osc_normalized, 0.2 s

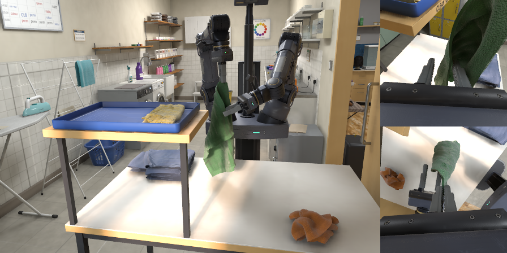R 545 -73 1266, 5 7 -100, -86 -51 -8, 3. L 586 -58 1138, 26 -88 -40, -96 -29 0, 34. Base. Camera 1798 93 1415, -94 -23 -27, -23 97 -3

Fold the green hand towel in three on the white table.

[0.000, 0.000, 0.000, 0.000, 0.000, 0.000, 0.92, 0.002, -0.019, -0.011, 0.000, 0.000, 0.000, 0.38, 0.000, 0.000, 0.000]
